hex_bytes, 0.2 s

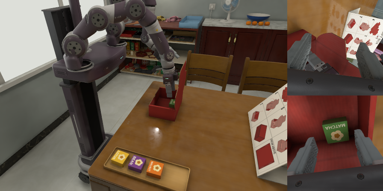R 144 549 909, 14 99 -6, 35 0 94, 66. L 168 431 1075, 70 57 -44, 53 -82 -22, 80. Base. Camera 1432, -1 53 85, 100 3 0

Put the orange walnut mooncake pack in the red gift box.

8386986B980B80A7C44C480080080080080080026D800800800
